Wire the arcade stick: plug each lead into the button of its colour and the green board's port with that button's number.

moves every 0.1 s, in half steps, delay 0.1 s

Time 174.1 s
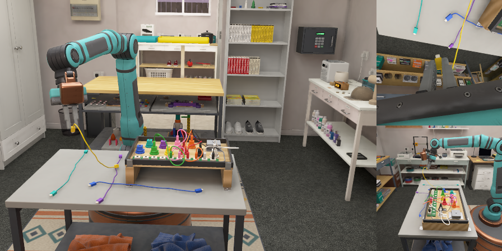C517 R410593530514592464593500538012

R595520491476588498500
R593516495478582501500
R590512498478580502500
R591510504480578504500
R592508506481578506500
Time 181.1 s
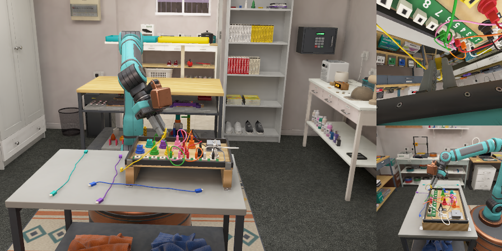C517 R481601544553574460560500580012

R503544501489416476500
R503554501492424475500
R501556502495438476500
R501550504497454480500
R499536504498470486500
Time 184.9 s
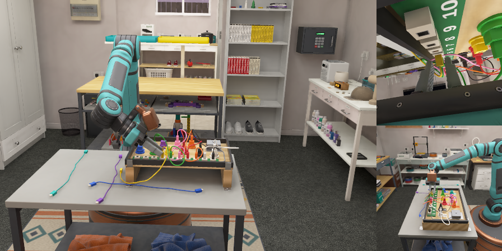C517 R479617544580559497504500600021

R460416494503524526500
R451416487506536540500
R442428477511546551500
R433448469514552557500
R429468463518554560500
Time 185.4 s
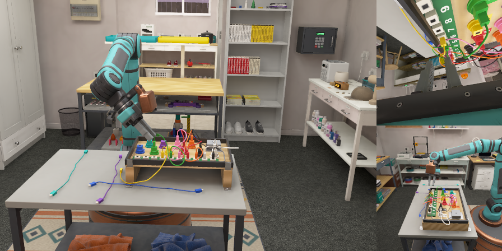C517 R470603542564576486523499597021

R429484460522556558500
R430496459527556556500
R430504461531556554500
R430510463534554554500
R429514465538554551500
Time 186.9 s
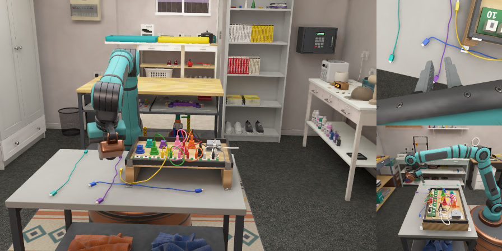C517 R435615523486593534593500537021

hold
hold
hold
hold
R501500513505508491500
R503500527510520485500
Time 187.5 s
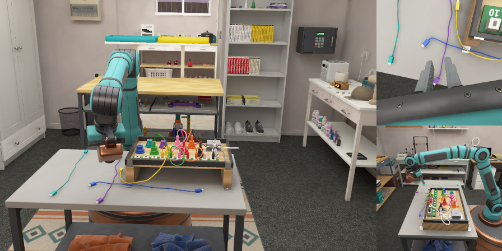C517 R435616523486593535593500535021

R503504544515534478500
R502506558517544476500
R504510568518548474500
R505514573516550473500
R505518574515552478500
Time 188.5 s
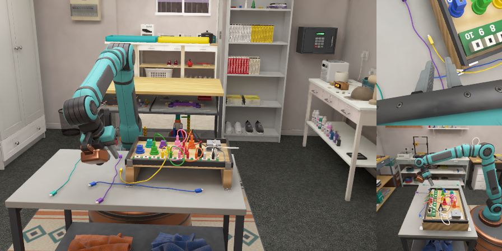C517 R437623545531583546595476479021

R503528553512524497500
R500520536508516497500
R500510522
hold
hold
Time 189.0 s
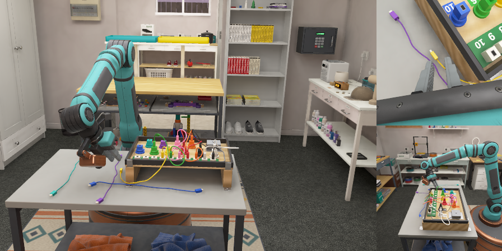C517 R437629555541579546589476461021

hold
hold
R504506514500500500503
R509516525
R512530536
R514540542
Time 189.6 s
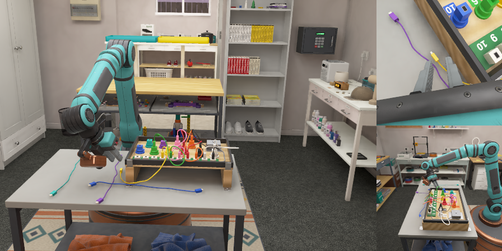C517 R438630557541579546589476461024

R510548533
R507550521
R502542510
R500530504
R500516504
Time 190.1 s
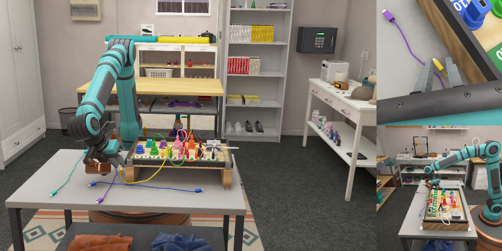C517 R440639562541579546589476461024

R499506503500498500475
R499502503
R499502503
hold
hold
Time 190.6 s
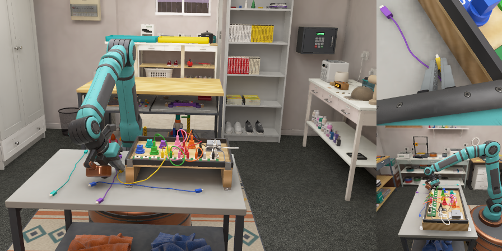C517 R440641562541579546589476461008

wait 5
R492498497500500504500
R484490489501500508500
R473484479503496512500
R467476473504490514500
R461476469505484515500
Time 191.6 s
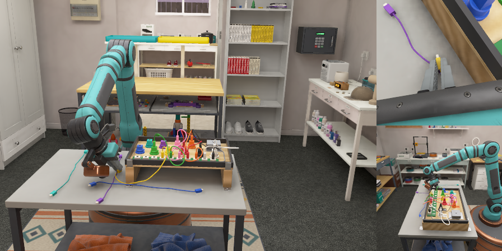C517 R437640560537580548590480462008

R458482467504478516500
R460496468504474516500
R464510470503474514500
R475518481502480514500
R485518490502488514510
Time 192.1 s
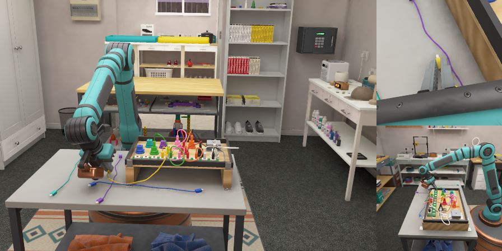C517 R430639553522581554596490476008

R493512498502494516508
R496504501503498514500
R498504500504500509500
R498508498507500505500
hold
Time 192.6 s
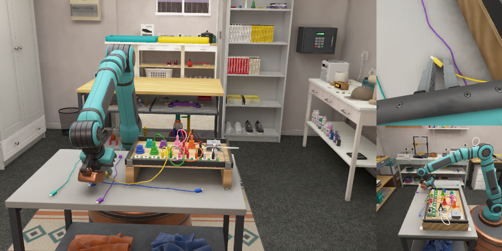C517 R429642552513582556598499479016

hold
R498504500502500500484
hold
hold
hold
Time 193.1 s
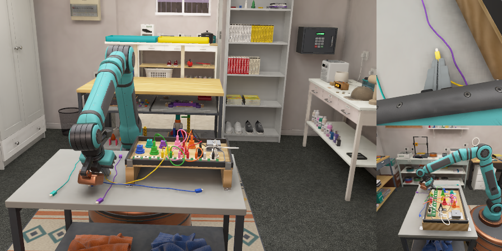C517 R429642552512580559598500479000

hold
hold
R499504504498500500521
hold
hold
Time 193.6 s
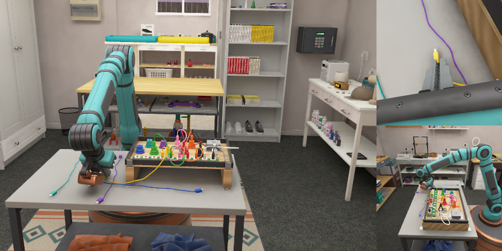C517 R429642552513580559598500479016

hold
hold
R498498502
R498490502
R498476498
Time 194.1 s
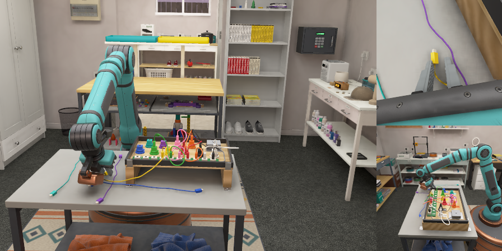C517 R429642552512580559598500479021

R497462495
R495452485
R493450477
R492454471
R492462473
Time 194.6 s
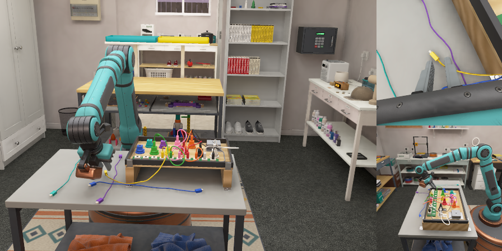C517 R428636550513580559598500479021

R495472477
R497480484
R498488490
hold
hold
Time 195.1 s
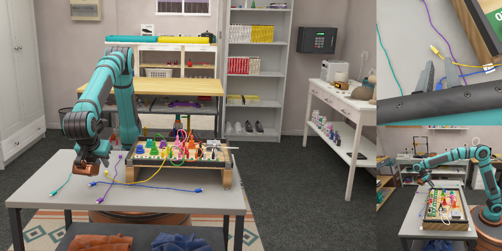C517 R427630545513580559598500479021

hold
hold
R500504516500486500500
R499512531500472500500
R500524549500456500500
R499532559500446500500
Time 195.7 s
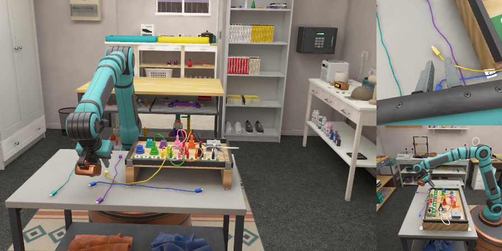C517 R427632547508580560599500487021

R499542554500450500500
R499548542500462500500
R497546524500478500500
R499536514
R499522506
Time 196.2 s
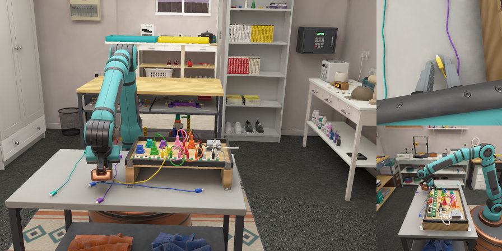C517 R427640555492580560599500514021

R499510504500498500479
hold
hold
hold
hold
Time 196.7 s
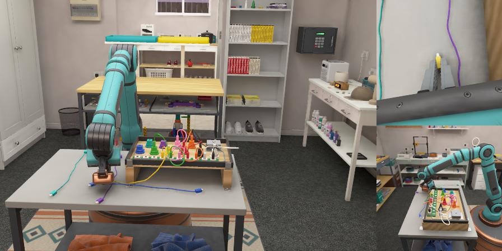C517 R427643556491580560599500515008

hold
R500476500498500500500
R500454498494500499500
R499422492488502498500
R500400486480502497500
R500378472470504495500
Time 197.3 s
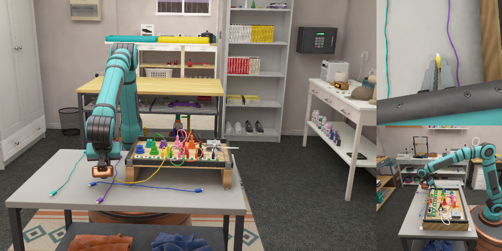C517 R427635555491582557599500515008

R504364456462504496500
R513364435454506495500
R528374417448506493500
R552390410444506493500
R577404415440508493500
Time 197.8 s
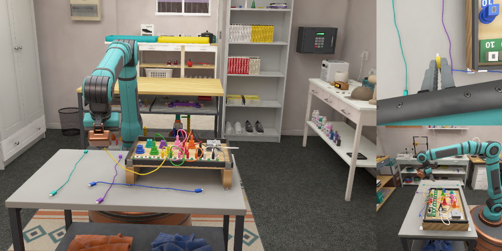C517 R430611543496594533599500512008

R603416427438508493500
R619426440434508493500
R632436460434508494500
R640448481432508495500
R644462510434508496500
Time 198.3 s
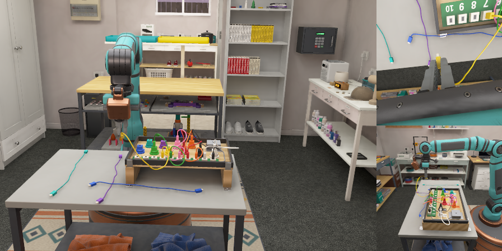C517 R451596530500600492600501506008

R642474538434508496500
R637490566436508497500
R627500590436506496500
R610506614438506497500
R588514628442504498500
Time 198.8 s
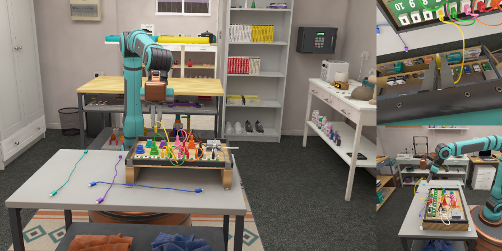C517 R477592539499587450600501500008

R549538630446504498500
R516566618452504499500
R496590586462502499500
R494596554472502499500
R497580526
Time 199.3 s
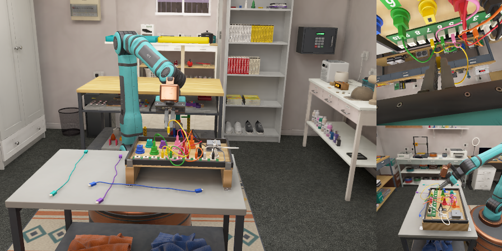C517 R484603560497565424600500497008

R498558512492500500500
R500532506
hold
hold
hold
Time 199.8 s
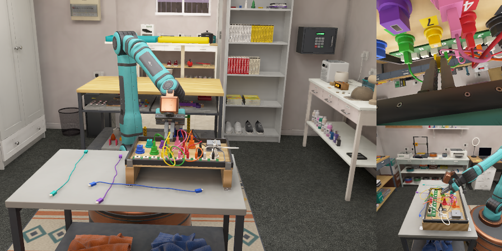C517 R484612562497561421600500497008

R498498502
hold
hold
hold
R501498514
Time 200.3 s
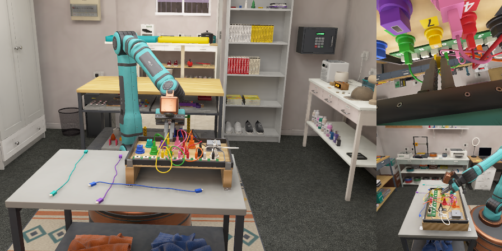C517 R484612562497561421600500497008

R503500524
R503504524
R501510518
R500514508
R500516504
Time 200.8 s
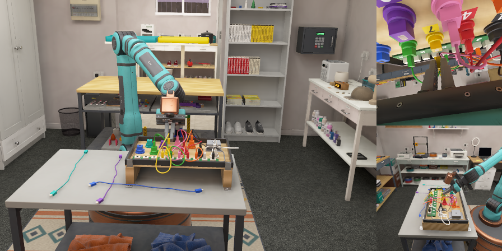C517 R485614565497561421600500497008

R500516502
R500520500502500500500
R500522500
R500528498
R500526496
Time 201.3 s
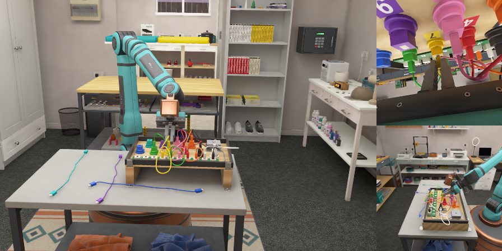C517 R485617565497561421600500497008

hold
R500508498
R500498500
R500496502504500500500
hold
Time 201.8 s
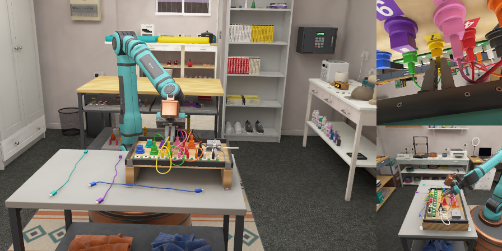C517 R485617565497561421600500497008

hold
hold
R498496502500500500510
hold
R498492502
R498476508
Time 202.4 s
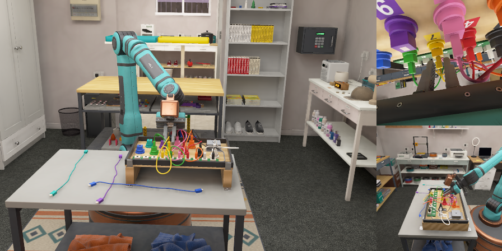C517 R485617565497561421600500497018

R495456516
R481432529506500500500
R461416539514500499500
R428416549530500499500
R398428554542498498503
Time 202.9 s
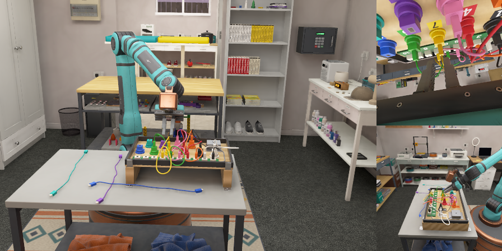C517 R482608568497563423600500496018

R374452555554496498500
R364474556560496497500
R360492553566496498500
R362504552570496498500
R363512552572496498500
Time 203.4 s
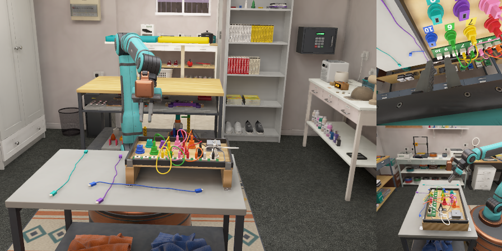C517 R459599578499586448600500498021

R363520551574496501500
R365524552576496501500
R364528553576496502500
R364534554576496502500
R364540557574498503500
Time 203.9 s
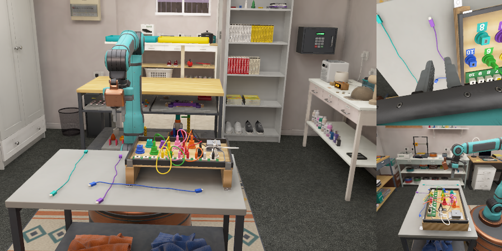C517 R432603588500600495600500501021

R365550558572498503500
R369560558570498503500
R379574554564498503500
R395584546556498505500
R421588534544498505500
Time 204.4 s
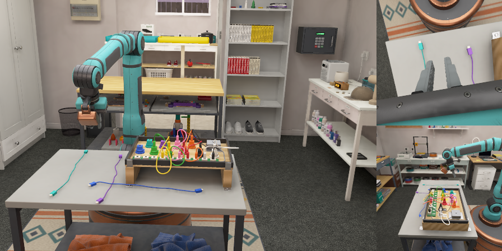C517 R407613598500592540600499503021

R445584525532498505500
R468568515522498503500
R484548510
R494528506
hold
